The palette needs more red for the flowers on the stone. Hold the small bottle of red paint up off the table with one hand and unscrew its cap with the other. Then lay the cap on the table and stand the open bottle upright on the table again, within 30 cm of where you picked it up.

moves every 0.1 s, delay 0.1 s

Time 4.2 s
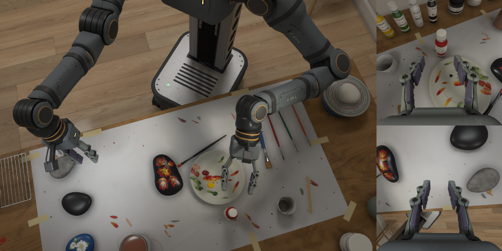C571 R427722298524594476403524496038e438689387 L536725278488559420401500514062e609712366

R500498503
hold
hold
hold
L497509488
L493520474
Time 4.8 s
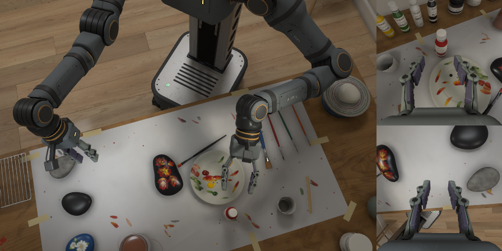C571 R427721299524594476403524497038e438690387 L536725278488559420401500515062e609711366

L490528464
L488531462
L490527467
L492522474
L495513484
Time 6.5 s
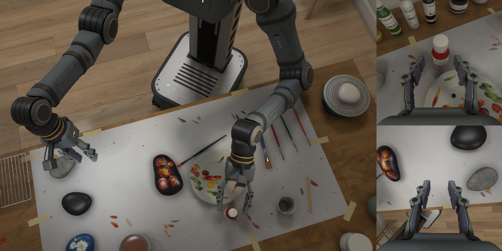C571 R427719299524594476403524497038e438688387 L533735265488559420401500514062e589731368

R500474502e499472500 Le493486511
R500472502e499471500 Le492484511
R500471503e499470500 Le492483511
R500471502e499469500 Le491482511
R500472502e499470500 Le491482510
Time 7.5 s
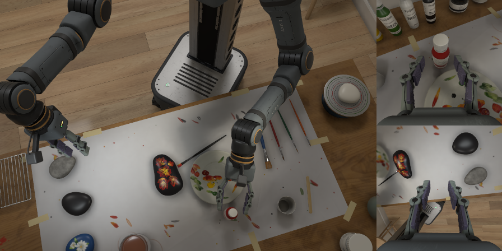C571 R427699299524594476403524497038e438668387 L533735265488559420401500514062e585718376

L500498502
hold
hold
hold
L498501496500500499492
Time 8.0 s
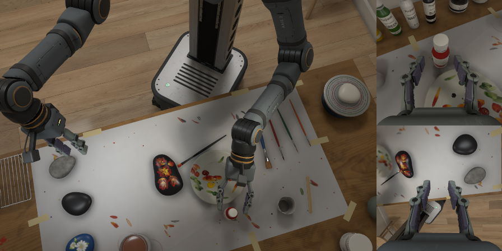C571 R427696299524594476403524496038e438665387 L533735265488559420401500514062e585716377

L496505492
L495507489
L496507490499500500500
L497504494
R500499503
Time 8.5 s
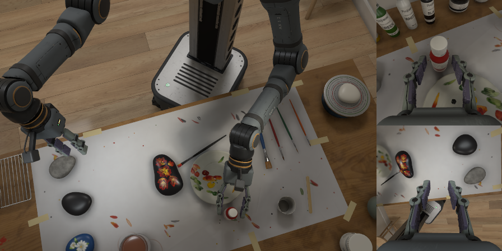C571 R427696299524594476403524497038e438665387 L532738262489559420401500514054e581717376

hold
L500499501500500500474
hold
hold
hold
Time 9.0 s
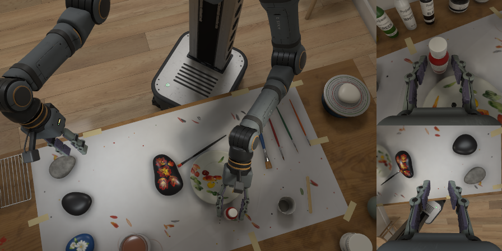C571 R427696299524594476403524496038e438665387 L532738261488559420401500515047e580717376

L500498501
hold
L500498501500500500491
hold
hold
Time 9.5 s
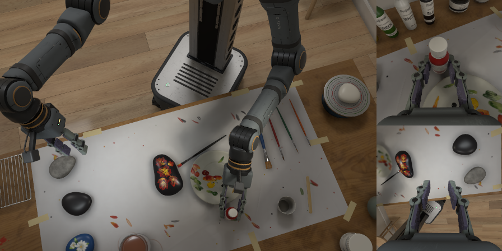C571 R427696299524594476403524496038e438665387 L532738261488559420401500515033e580717376

hold
hold
R500500501 L497482502500501500500
R500502501 L493466503500503499500
L483451506500509498500
L472447510500515496500
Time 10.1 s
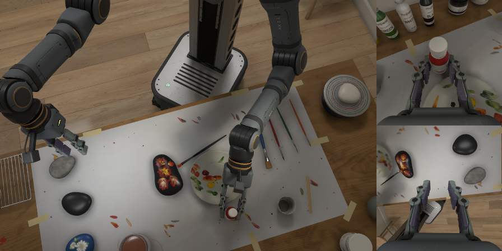C571 R427697299524594476403524497038e438665387 L531735261488559420401500515033e580716375

L461452514500520495500
L453461516500523495500
L449472517500524495500
L448480517500525495500
R500499502 L450487517500525495500
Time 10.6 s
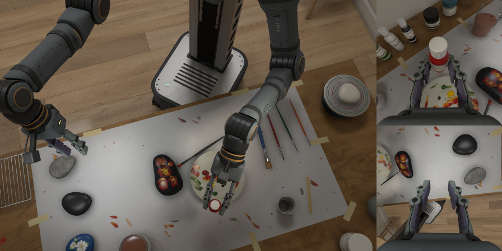C571 R427697298524594476403524496038e438665387 L517718266473561425408506539033e576715370

L452491517500525494500
L453495517500525494500
L454496516500525494500
L455498516500525495500
L455500515500525495500
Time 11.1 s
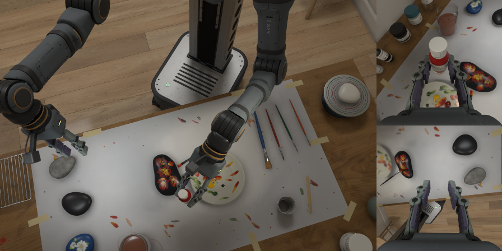C571 R427697298524594476403524496038e438665387 L498715272455564438427513567033e563717367

L456501515500525495500
L456502515501525494500
L456503515501525494500
L456503515500525494500
L455504516500525495500
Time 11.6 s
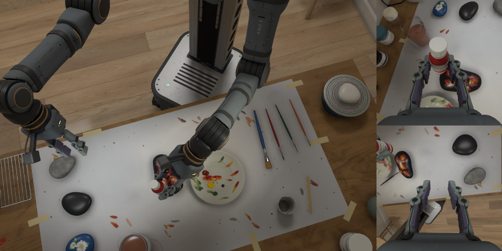C571 R427697298524594476403524497038e438665387 L481716277442568456454517587033e549716365

L454504516500525495500
L453505517500525495500
L451506517500525494500
L449507518500525494500
L446507519500524494500
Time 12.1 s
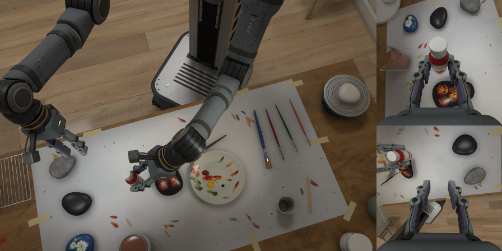C571 R427697298524594476403524497038e438665387 L463719282436573477487519597033e535710361

L444506519500523495500
L444505520500521495500
L450502519500518496500
L458499517500514497500
L472497512
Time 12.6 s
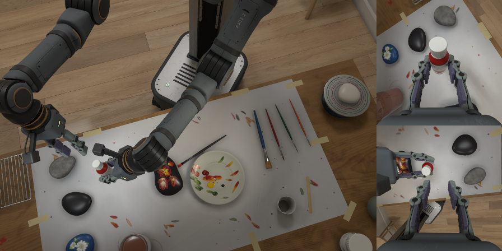C571 R427697298524594476403524497038e438665387 L441722289438578498518518597033e519698357

hold
hold
hold
hold
hold
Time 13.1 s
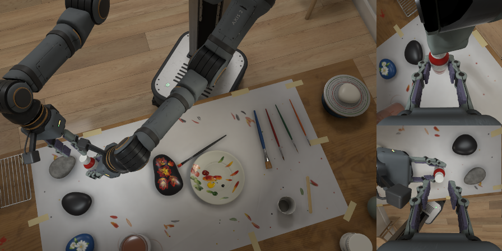C571 R427697298524594476403524496038e438665387 L434722292439579502526517595033e515693357

R503511499501500499500
R506522495501499499500
R507528494
R507525495
R505516498500500499500
hold
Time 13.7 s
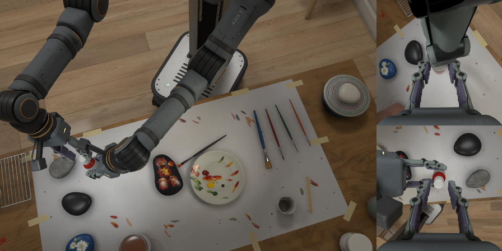C571 R428704296525594477403525496038e438662387 L434722292439579502525517595033e515693357

R502503502500500500500
R502500503500500500479
hold
hold
hold
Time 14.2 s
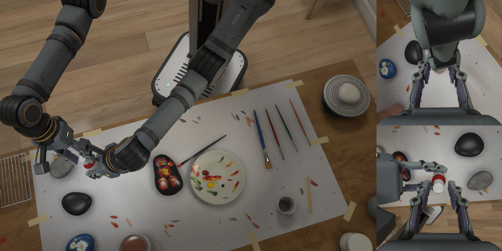C571 R429707295526594478403526496036e438658386 L434722292439579502525517595033e515693357

hold
R500499504499500500492
hold
hold
hold
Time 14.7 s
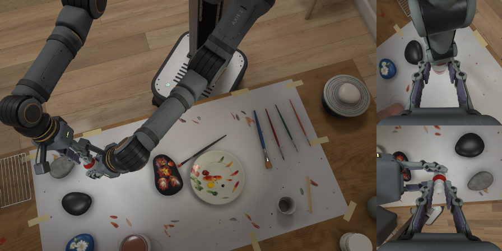C571 R429707295526594477404526496022e438659386 L434722292439579502525517595033e515693357

R501499504
hold
hold
hold
R501499503497490503500
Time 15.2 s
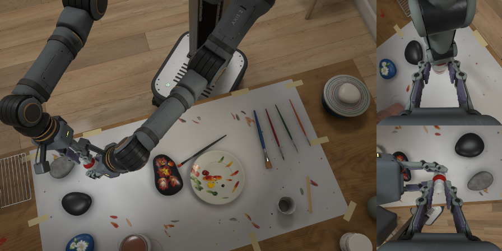C571 R429707295526594477404526496022e438660386 L434722292439579502525518595033e515693357

R501499503494478506500
R501498504489461510500
R501498504485446513500
R500498504482437516500
R500499504481432517500
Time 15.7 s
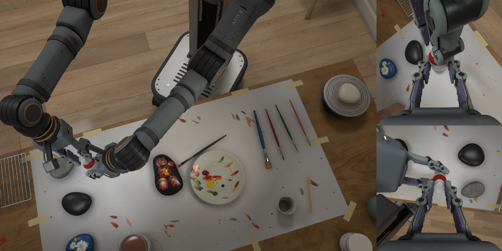C571 R429707295526594477409516463022e438659386 L434722292439579501525518595033e515693357

R500499503481431517500
R500499503481430517500
R500498503480430517500
R500498503480430517500
R500498503480430517500
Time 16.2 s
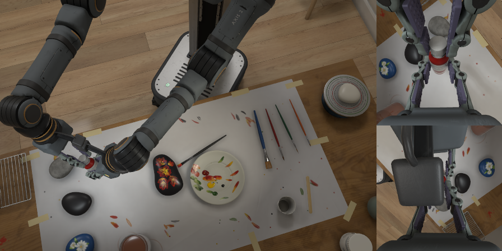C571 R429707295526594478475485404022e438657386 L434722292439579502525517595033e514693357

R500498503480431517500
R500498503480431517500
R500498503480430517500
R500498503480430517500
R500498503480430517500
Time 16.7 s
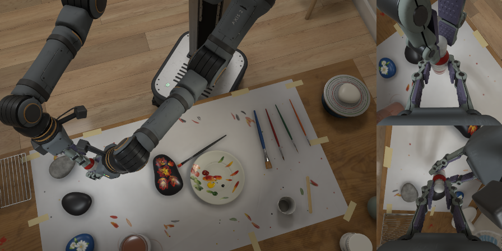C571 R429707295526594478564466431022e438658386 L434722291439579502524516596033e515693356

R501498503480430517500
R501498503480430517500
R501498503480430517500
R501498503480430517500
R501498503480430517500
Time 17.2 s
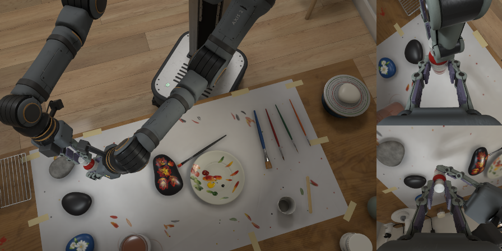C571 R429707295526594478596478520022e438659386 L434722291439579502524516596033e515693356

R502498503480430517500
R502498503480430517500
R502498503480430517500
R502498503481430517500
R502498503481430517500
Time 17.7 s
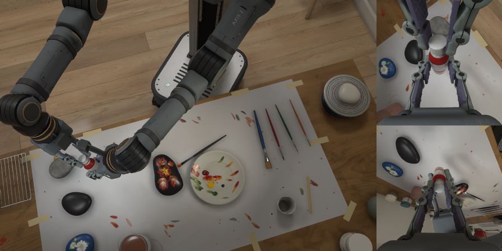C571 R428706295526594477541511591022e438660386 L434722291438579502525516596033e515693356

R502498503481430517500
R502498504480430517500
R502498504480430518500
R502498504481433517510
R502498504487451513500
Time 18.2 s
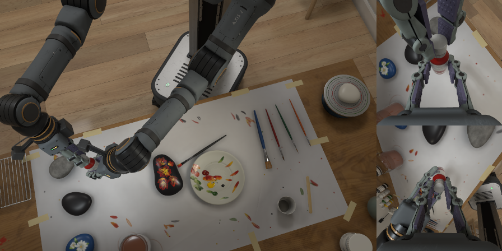C571 R428706295526594477449534579022e438659386 L434722292438579502525517595033e515693356

R502498504492471508500
hold
R501499504500499500500
R501499503506520495500
R501499503511541490500
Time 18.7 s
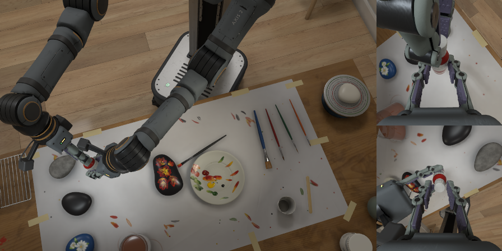C571 R429706295526594477418534546032e438660386 L434722292439579502525517595033e515693357

R501499504515557486500
R501499504517565485500
R501499504518567484500
R502499504518565484500
R502499504513548488500
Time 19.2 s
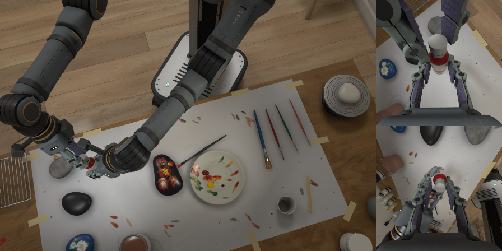C571 R428706295525594477472530591032e438660386 L434722292439579502525517595033e515693357

R502499504508529493500
hold
R501499504501505499485
hold
R501499504500500500500
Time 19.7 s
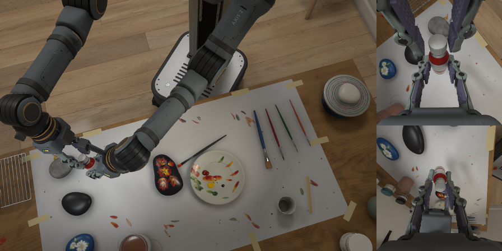C571 R429706295526594477516519597032e438659386 L434722292439579502525517595033e515693357

hold
hold
hold
R501498503498497501492
R501498503494479505500
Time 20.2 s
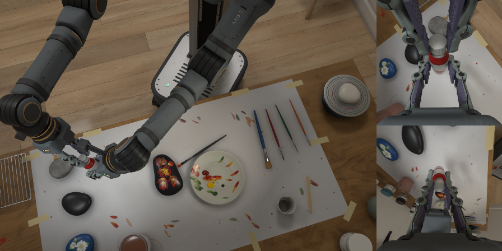C571 R429706296526594478516519597022e438659386 L434722292439579502525517595033e515693357

R501498503488459510500
R501497503484443514500
R501497503481435516500
R500497503481432516500
R500497504481434516500
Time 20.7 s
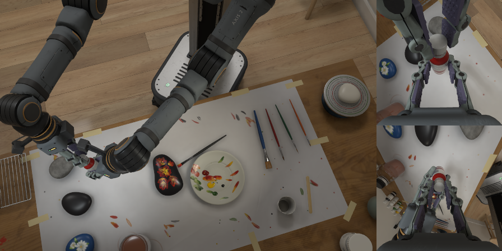C571 R429706296526594478457532584022e438659386 L434721292439579502525517595033e515693356

R500495504486451512500
R500495504491471507500
R500495504
hold
R501497503499498501500
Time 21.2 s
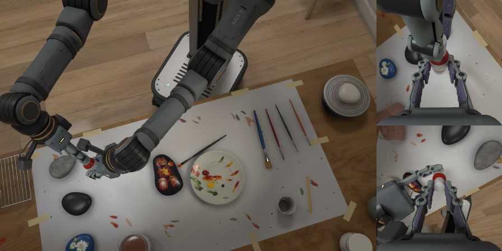C571 R428705296526594477418534547022e438660386 L434722292439579502525517595033e515693357

R501498503
hold
hold
R496488508
R491479514500501500500
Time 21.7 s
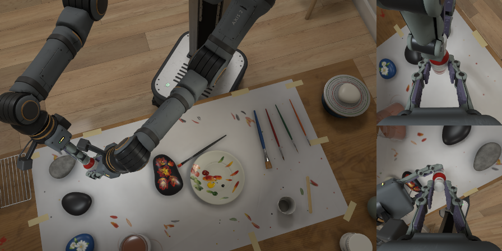C571 R428705296526594477417533545022e438660386 L434722292439579502525517595033e515693357

R485482525503507498500
R482494535506513495500 L502498501
R485508537509519494500 L514497499500498500500
R489518534510522493500 L528495496500496501500
R495523528511523493500 L545493492500490503500
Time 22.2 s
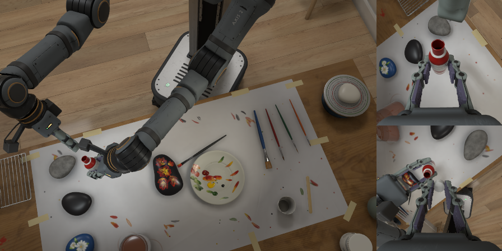C571 R422701305526594478426534558022e436672389 L436721292439579501525517595033e515694357

R501526522511523492500 L556490489499484504500
R504527516510523493500 L560489487499479505500
R506527511510523493500 L558489487499476505500
R508527508510523493500 L554490487500475506500
R510527505510523493500 L550490487500475506500
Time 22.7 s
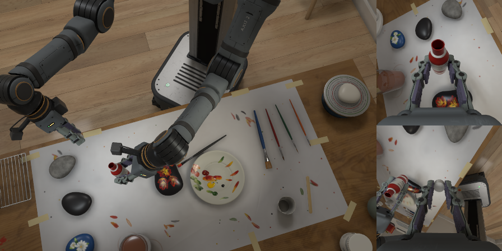C571 R423712312530594483451530582022e436683393 L457718287436575485500519598033e528706360

R511527503510523493500 L547491487500475506500
R512528502509523493500 L545491487499474506500
R512528500509523493500 L543492488499474506500
R513529499509523493500 L542493488499474506500
R514531498509523493500 L541494488499475506500
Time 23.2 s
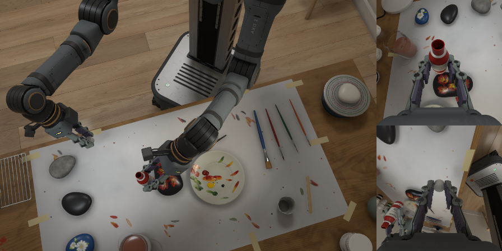C571 R427723312534593485482522596022e438687395 L475715281439570463465518592033e543714364

R515533497509522494500 L540495488499475506500
R515536496507519495500 L540495488499475506500
R514537496506515496500 L540496488499475506500
R511534497 L541496487499474506500
R507528498 L541497487499474506500
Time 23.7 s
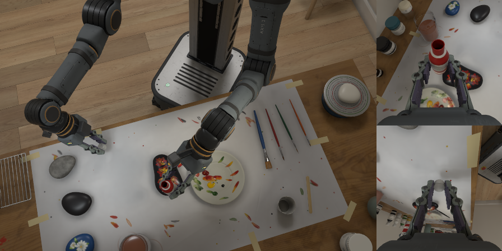C571 R432737310537592486509511599022e440688395 L491714276449565443435515575033e556718368

R504518500 L542499486499474506500
R502509501500501500514 L543501486499474506500
L545503485499475506500
L547506485499475506500
L549511483499475506500
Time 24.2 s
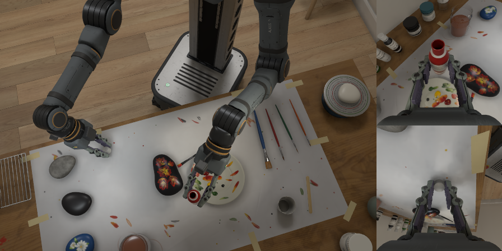C571 R434743310537592486512510599024e440688394 L508714270467561428413509548033e567718370

R500497502 L551518482499474505500
R499486503 L550528483499477505500
R497473504 L547538484499480504500
R491459506 L537544488499487503500
R486452510 L526545492
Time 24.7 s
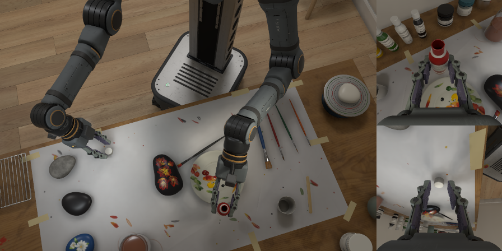C571 R433738310537592486512510599036e441688395 L526724263486559420402502519033e577716372

R478452514 L515540497
R473457517 L508532500
R471465518 L503520501
R473473517
R481483513
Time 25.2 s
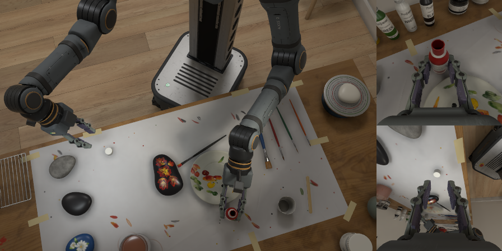C571 R424722315537592486512510599036e436688396 L532738261488558419401501515033e580717376

R489491508
hold
hold
hold
hold
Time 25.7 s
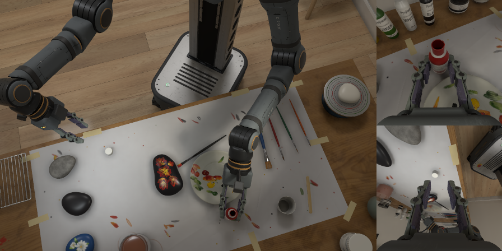C571 R421719317537592486512510599036e433687397 L532738261488558419401501515033e580717376

hold
R499499501
hold
hold
hold
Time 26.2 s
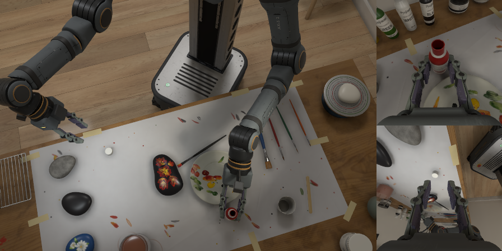C571 R421719317537592486512510599036e433687396 L532738261488558419401501515033e580717376

L500499501500500500519
hold
hold
hold
hold
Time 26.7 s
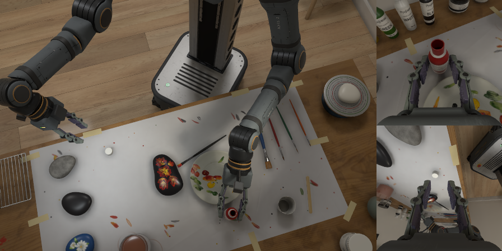C571 R421719317537592486512510599036e433687396 L532739261488558419401501515050e580717376

hold
L500497503500500499512
L501491511
L503483521
L504473530
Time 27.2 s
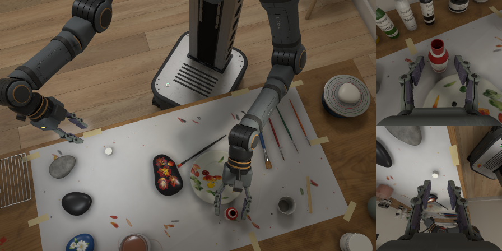C571 R421719317537592486512510599036e433687396 L532737262489558419401502515064e580717377

L505467536
L504463537
L504463535
L503465530
L503469524500500500500
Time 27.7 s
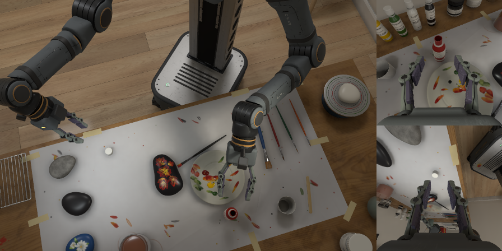C571 R421719317537592486512510599036e433687396 L534725275489558419401502515064e593712379

L502478517
hold
hold
hold
hold
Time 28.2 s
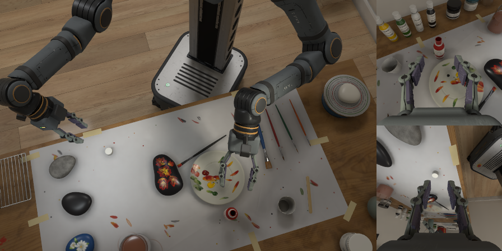C571 R421719317537592486512510599036e433687396 L534719280489558419401502515064e601705377

hold
hold
hold
hold
hold
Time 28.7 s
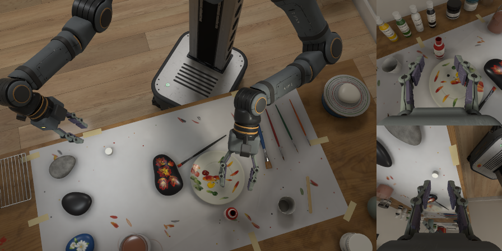C571 R421719317537592486512510599036e433687396 L534719280489558419401502515064e601705377

hold
hold
hold
hold
hold
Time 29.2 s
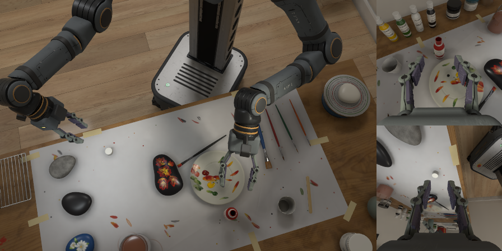C571 R421719317537592486512510599036e433687396 L534719280489558419401502515064e601705377

hold
hold
hold
hold
hold
